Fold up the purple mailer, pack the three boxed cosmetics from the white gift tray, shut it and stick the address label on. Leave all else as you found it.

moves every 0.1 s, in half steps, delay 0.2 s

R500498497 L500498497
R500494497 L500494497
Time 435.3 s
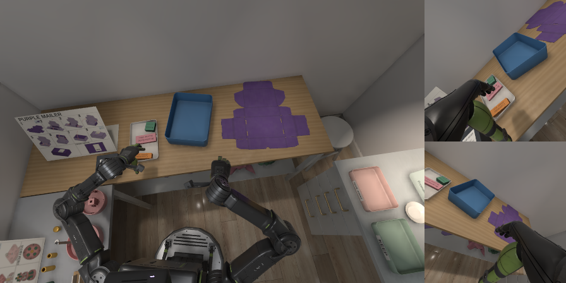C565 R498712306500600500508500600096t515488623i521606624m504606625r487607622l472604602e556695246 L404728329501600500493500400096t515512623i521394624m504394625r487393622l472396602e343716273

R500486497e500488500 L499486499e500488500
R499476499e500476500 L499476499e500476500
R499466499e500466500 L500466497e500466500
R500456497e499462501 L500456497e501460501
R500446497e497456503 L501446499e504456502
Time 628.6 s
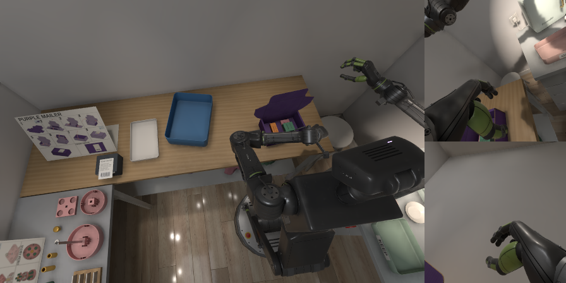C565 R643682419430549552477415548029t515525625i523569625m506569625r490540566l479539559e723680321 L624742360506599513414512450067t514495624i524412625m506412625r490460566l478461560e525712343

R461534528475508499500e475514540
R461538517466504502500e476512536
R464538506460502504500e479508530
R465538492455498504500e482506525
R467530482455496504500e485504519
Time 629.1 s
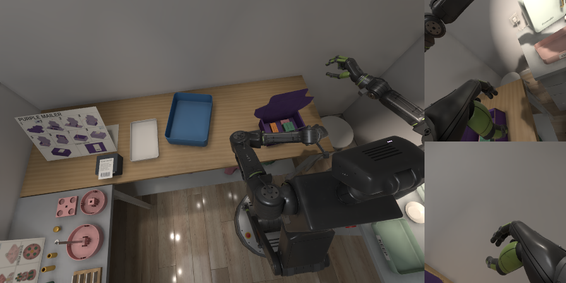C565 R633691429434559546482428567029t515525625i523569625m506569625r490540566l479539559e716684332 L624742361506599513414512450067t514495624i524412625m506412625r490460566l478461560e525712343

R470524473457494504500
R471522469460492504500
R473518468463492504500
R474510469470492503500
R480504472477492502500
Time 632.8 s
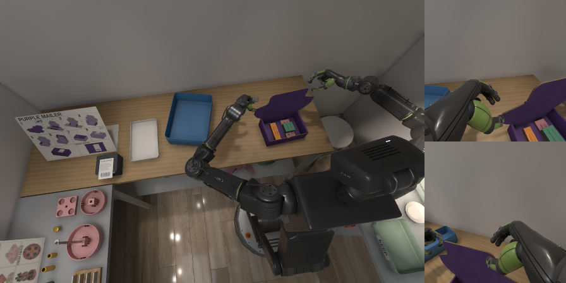C565 R619705417428570497477480595029t515525625i523569625m506569625r490540566l479539559e711686340 L545726403563576514523499403030t515476624i524431625m506430625r490460566l478461560e478707311

hold
hold
hold
L503498497
R500498497 L504498496
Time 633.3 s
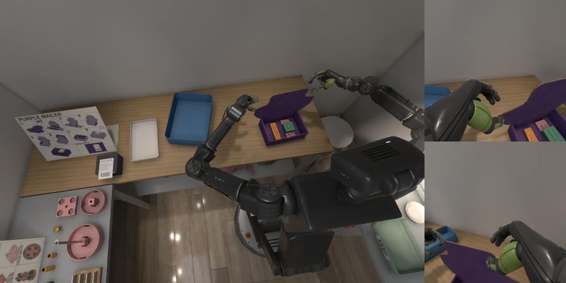C565 R619705417428570497477480595029t515525625i523569625m506569625r490540566l479539559e711685339 L545726404563577515524500403030t515476624i524431625m506430625r490460566l478461560e478708311

L503498497
R501498499 L501498499
hold
hold
R477518496 L518520502
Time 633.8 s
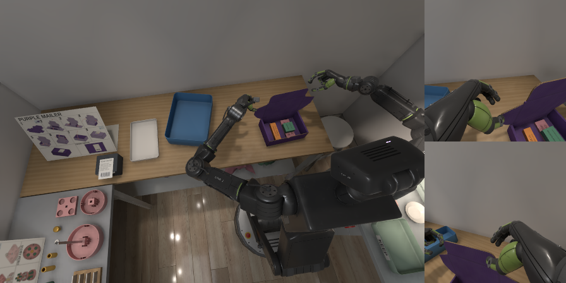C565 R619705417428570497477479595029t515525625i523569625m506569625r490540566l479539559e711686339 L546726404563577515524500403030t515476624i524431625m506430625r490460566l478461560e479708311

R456538497 L535542505
R449546498 L542552507
R453542500 L539546507
R472526499 L525528501
R492506497
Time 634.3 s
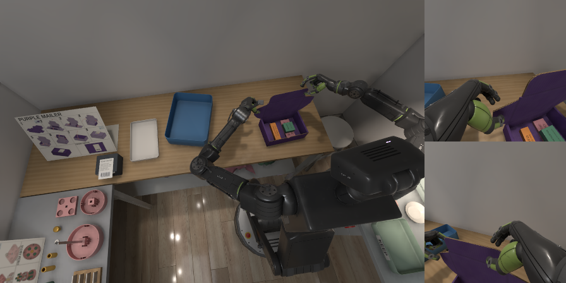C565 R611713417428570497476480595029t515525625i523569625m506569625r490540566l479539559e708688343 L553735405562577515524500403030t515476624i524431625m506430625r490460566l478461560e483712314

hold
hold
hold
hold
hold
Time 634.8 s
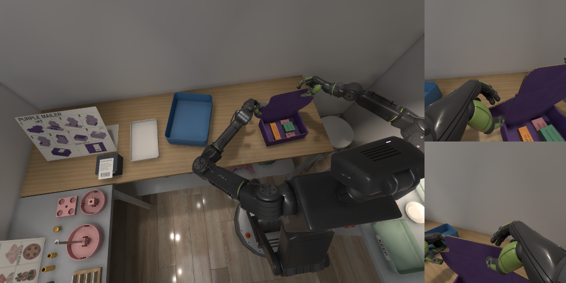C565 R608716417428569497477479595029t515525625i523569625m506569625r490540566l479539559e706689344 L555737405562577515524500403030t515476624i524431625m506430625r490460566l478461560e485715314

L499498499
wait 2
Rt500506500i500495500m500495500 Lt500495500i500505500m500504500
hold
Rt500506500i500495500m500495500 Lt500495500i500505500m500504500
Rt500505500i500495500m500495500 Lt500496500i500506500m500505500
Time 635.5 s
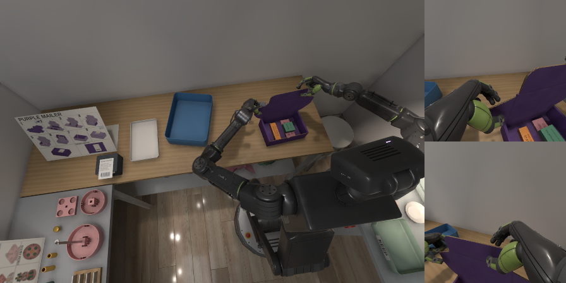C565 R608716417428569497477479595024t515527625i523567625m506567625r490540566l479539559e706689345 L555737406562577515524500403025t515473624i524433626m506432625r490460566l478461560e485715314

Rt500505500i500495500m500495500 Lt500496500i500505500
Rt500505500i500495500m500495500 Lt500496500i500506500m500505500
Rt500505500i500495500m500495500 Lt500496500i500506500m500505500
Rt500505500i500495500m500495500 Lt500496500i500506500m500505500
Rt500506500i500495500m500495500 Lt500495500i500506500m500505500
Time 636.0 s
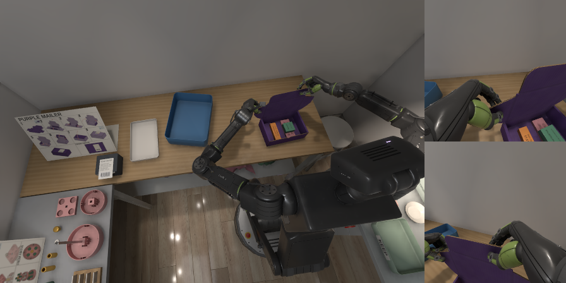C565 R608716417428569497477479595009t515535625i523559626m506559625r490540566l479539559e706689345 L555737406562577515524500403011t515467624i524442626m506439625r490460566l478461560e485715314

Rt500506500i500494500m500495500 Lt500495500i500505500m500505500
Rt500503499i500498499m500499500 Lt500495500m500505500
Rt501515494i498493496m500496497r500500499l500500499 Lt500499500i499503499m500503500
Rt503527488i497487494m499490494r500500497l500500497 Lt501487495i497509496m500504497r500500499l501500499
Rt504534482i496483492m499486492 Lt503475489i496514494m499509494r500500497l501500497
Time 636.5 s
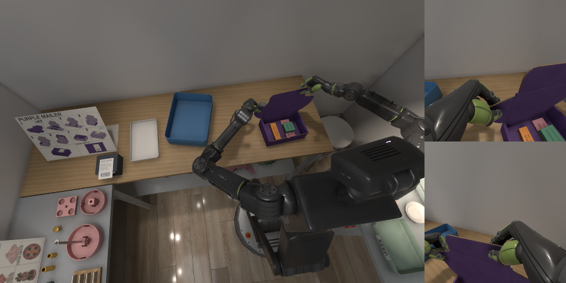C565 R609716417428569497477479595001t515539625i524555626m506553625r490540566l479539559e706689344 L555737406562577515524500403000t515463625i525447626m506447626r490460566l478461560e485715314

Rt504532483i496482492r500500497l501500497 Lt504466483i495518492m499513492
Rr500500497l501501498 Lt504468484r500500497l501500497
Ri500482492m498486492r500500497l501501498 Li494519491r500500497l501499497
Ri502482492r500500497l500500498
Lt505468483r500500497l500500498
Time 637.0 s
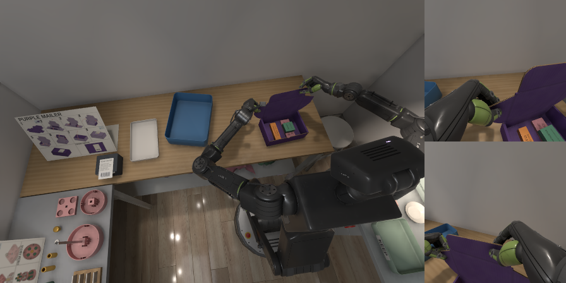C565 R608716417428569497476480595000t515542624i517554625m507553624r490540561l479540555e706690345 L555737406563577515524500403000t515460624i523449626m502448624r490460562l479461556e485715315

R500496497t502532484r500501497l500500498 Lr500499497l500500498
Ri498484493l500501498
hold
R503498489511500503500t501532483r499501499l500501499 Lt504468483r500499498l500499499
R507502475532500508500
R510506464543500511500
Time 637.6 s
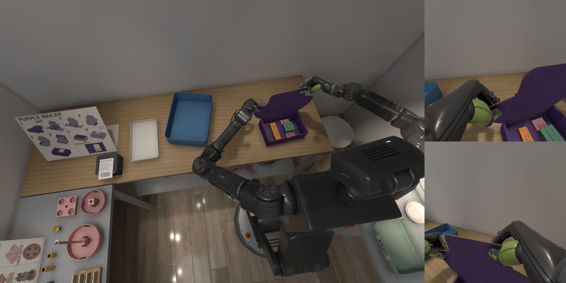C565 R608716417428570497477480595000t517541624i522554625m509552624r490541558l479541552e706690345 L555737406562577515524500403000t515461624i524449626m502449624r490459558l479460553e485715314

R508512462545500513500i498483492r500501499 Lr500499499l500499499
R507518466543500511500
R505524470542500510500t500530484i499481491m496486491r500501499
R507532475539500510500
R506540478542500510500
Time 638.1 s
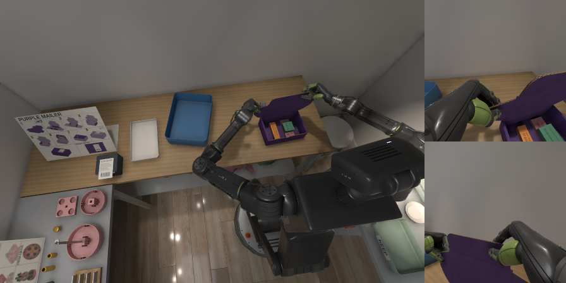C565 R610716410422559521480445581000t517542624i518555626m508552624r490542556l478541551e711704333 L555737405562577515524500403000t514462624i524451625m502448624r490458556l478459551e485715314

R502546479546502512500t495529485i493485494r500501499 Lt505466483m503513492r499499499
R500552486546502512500e448598444
R500558492546502509500t498530484i492482492m496487493e442582458
R500552497532502505500e457552477 Lm500511494
hold
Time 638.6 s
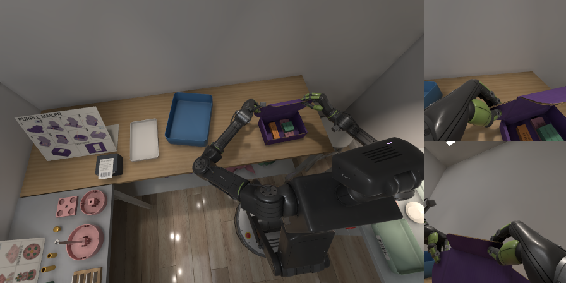C565 R611721404416535542488414549000t521545623i525557626m509555625r490543556l478541551e703729318 L555737405562577515524500403000t514461624i524450625m505448624r490457556l478458551e485715315

Rm501481490 Li494519491m498510495
Rt503530483
hold
Rt502521490i497489496m502487494 Lm500512493
Rt500505498i499498499m501497499
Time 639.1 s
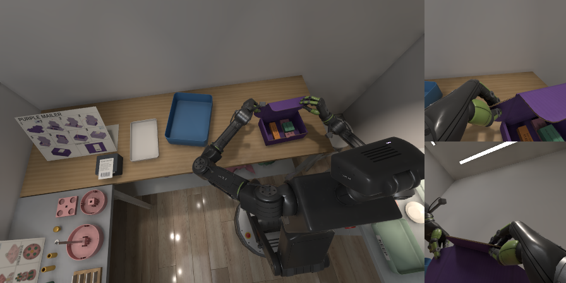C565 R611726404415525547491407535000t517544624i525555626m503557625r490543556l478541551e698736315 L555737406563577515524500403000t515460624i524449626m505448624r489457556l478458551e485715315

Rt500499500i500502500m499501500 Li495520490m502513492
Rt499497500i500504500m499503500
Rt499491500i500506500m499505500r500500501l500500501
Rt498482500i500512499m500514499r500498504 Lm499511494
Ri500513498m501514498r500499503l500498505 Lm499510495
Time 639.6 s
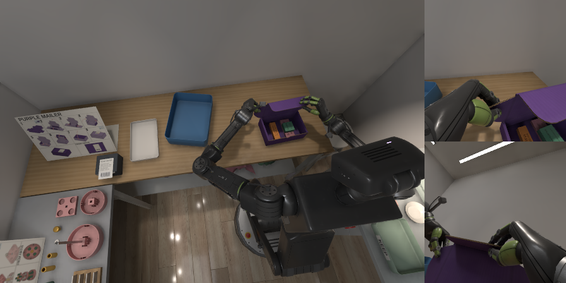C565 R611727404415526547491407536003t518542624i525559626m503561626r490543556l478541551e698736315 L555737406562577515524500403000t515461624i523449626m506448624r489457556l478458551e485715315

Ri498509498m503512498r500498506l500499503
Ri497502498m503500500r500499505 Lm501512493
Ri497498499m502494501r500500504l501499503 Lm498511494
Rt499500501i498495500m500492501r500500502 Lm497509495
Ri498494500m500494500r500500503l501499503
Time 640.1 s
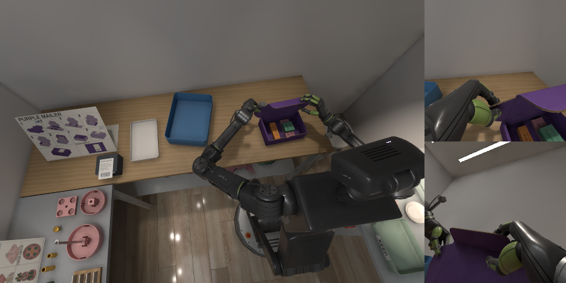C565 R611727404416527546491407537037t516525624i524577624m506577624r490540562l478540555e698736315 L555737406562577515524500403000t515461624i523450626m509448624r489457556l478458551e485715315

Ri499493500 Lm498511494
Ri499493500m500495499l500500502
Ri500493500m500495499
Ri500493500 Li495519491m500513493
R500498500496500498500m500496499
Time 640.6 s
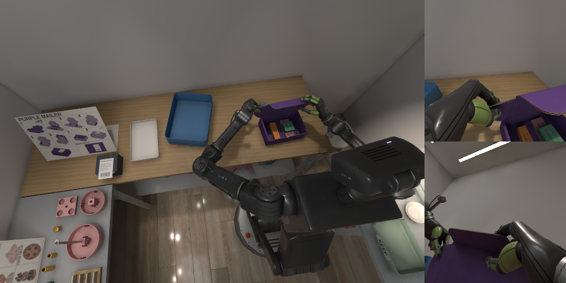C565 R611727404416527546491407536032t515525625i522573625m506571626r490540566l479539559e698736315 L555737406562577515524500403000t514460624i523450626m505447625r489457556l478458551e485715315

R497486503479500495500i500494500
R496474507464500490500 Lm504513492
R497468508459500489500i501497500
R507460504459500489500m500501500
R543442493465500492500m500502501
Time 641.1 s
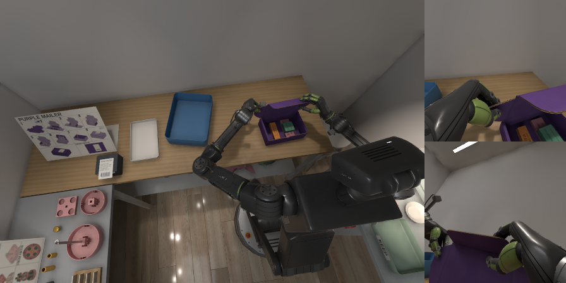C565 R611725405417536542488414549027t515525625i523567626m506567625r490540566l479539560e702731318 L555737406563577515524500403000t513461624i524450626m502448624r489457556l478458551e485715315

R566436485472500493500i500502500
R550462495478500494500i500503500
R525490509482500492500i500503500m500501500
R514504517485500492500i500502500
R514504517485500492500
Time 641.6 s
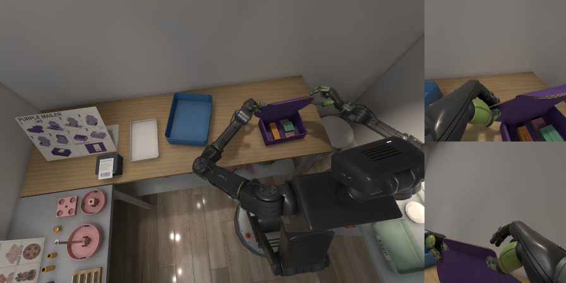C565 R621714404420553529482434573028t515525625i524567625m506569626r490540566l479539560e718703322 L555737406562577515524500403000t514461624i524450626m503448624r489457556l478458551e485715314

R515506516483500494500
R516504515483500494500 Li494519490m502512493
R514504515485500492500
R515506516485500492500
R518508519481500491500
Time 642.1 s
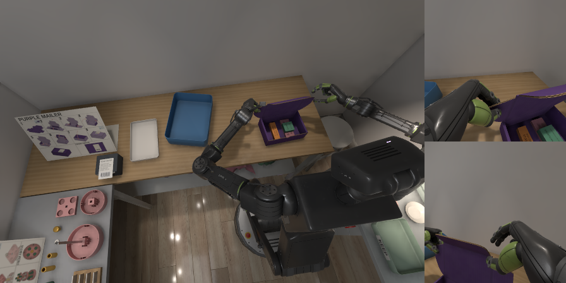C565 R626716409423561519479448583029t515525625i524569625m506569625r490540566l479539560e719686327 L555737406562577515524500403000t514461624i524450626m503448624r489457556l478458551e485715315

R522508523476502489500
R525508526476502489500e469426531
R526508525476502489500
R525508524476502489500e462442530
R522518529472502488500e456456535
